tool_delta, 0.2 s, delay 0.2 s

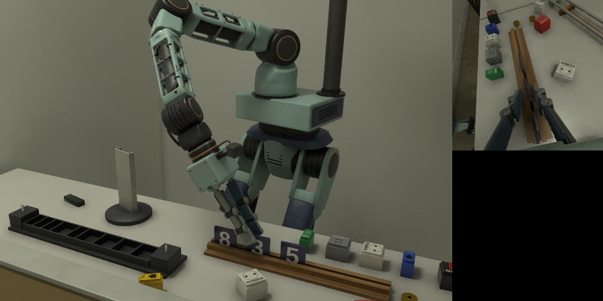R 52 447 803, 51 83 -24, -42 0 -91, 28. Base. Camera 515, 0 32 95, 100 0 0

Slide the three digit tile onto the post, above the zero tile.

R498501502500500500472 B500500500
